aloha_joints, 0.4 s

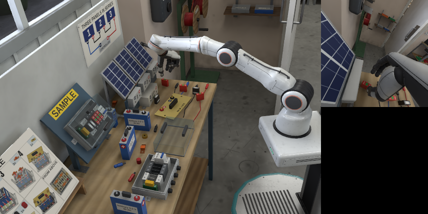R joints 36 60 38 -65 93 76, 623 -579 106, 14 -10 -98, -64 -77 -2, 47, tips 21 32 176, 34 100 178, 9 101 178, -14 57 94, -30 56 85. Torso joints 510. Base. Camera 660 1188 1102, 1 -81 -58, -99 5 -9
[0.634, 1.049, 0.665, -1.139, 1.620, 1.332, 0.34, 0.021, 0.032, 0.176, 0.034, 0.100, 0.178, 0.009, 0.101, 0.178, -0.014, 0.057, 0.094, -0.030, 0.056, 0.085, 0.510, 0.000, 0.000, 0.000]

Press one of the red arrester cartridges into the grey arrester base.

[0.634, 1.088, 0.667, -1.139, 1.585, 1.381, 0.34, 0.021, 0.032, 0.177, 0.034, 0.100, 0.178, 0.009, 0.101, 0.177, -0.015, 0.057, 0.094, -0.029, 0.056, 0.084, 0.510, 0.000, 0.000, 0.000]
